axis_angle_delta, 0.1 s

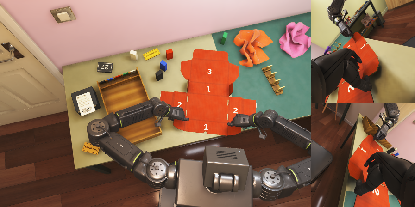R 363 -153 36, 0 7 -100, 6 100 7, 28, tips 13 10 92, 13 64 91, 5 37 62, -8 34 56, -18 33 50. L 371 141 37, 0 -7 -100, -1 100 -7, 27, tips 13 -11 91, 13 -64 91, 5 -37 62, -8 -34 55, -18 -33 50. Base. Camera 0 159 1448, 30 7 -95, 10 -99 -5

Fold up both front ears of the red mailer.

right position: 0.0 2.3 1.8; rotation: -1.00 0.10 0.00 5.5; gripper: 1.1; thumb: 0.1 0.8 -0.3; index: 0.0 0.0 0.0; middle: 0.0 0.0 0.0; ring: 0.0 0.0 0.0; little: 0.0 0.0 0.0
left position: 0.0 -2.3 1.8; rotation: 1.00 0.01 0.00 5.5; gripper: 2.0; thumb: 0.1 -0.7 -0.3; index: 0.0 0.0 0.0; middle: 0.0 0.0 0.0; ring: 0.0 0.0 0.0; little: 0.0 0.0 0.0
base: 0.0 0.0 0.0
